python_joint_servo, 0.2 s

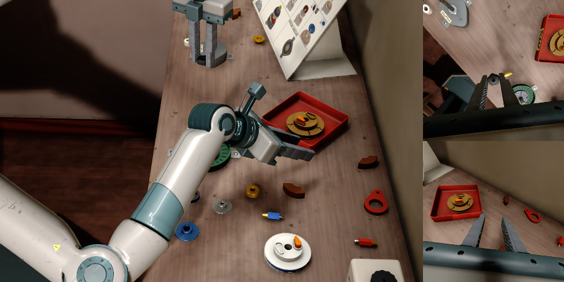R joints 63 38 -51 102 -135 66 31, 807 -175 79, 76 31 -58, 38 -93 0, 40. L joints 107 24 -92 90 -75 95 119, 627 86 141, 0 0 -100, 80 -60 0, 28. Torso joints 591. Base. Camera 513 -1127 951, 8 75 -66, 99 -11 0
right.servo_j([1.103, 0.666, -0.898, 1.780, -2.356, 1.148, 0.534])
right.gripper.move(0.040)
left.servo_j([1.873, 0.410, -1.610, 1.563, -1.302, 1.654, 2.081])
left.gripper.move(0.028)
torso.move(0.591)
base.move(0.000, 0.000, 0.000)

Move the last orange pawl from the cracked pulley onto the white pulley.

right.servo_j([1.149, 0.541, -0.947, 1.684, -2.349, 1.121, 0.488])
left.servo_j([1.872, 0.411, -1.610, 1.565, -1.304, 1.652, 2.082])
left.gripper.move(0.000)
torso.move(0.592)
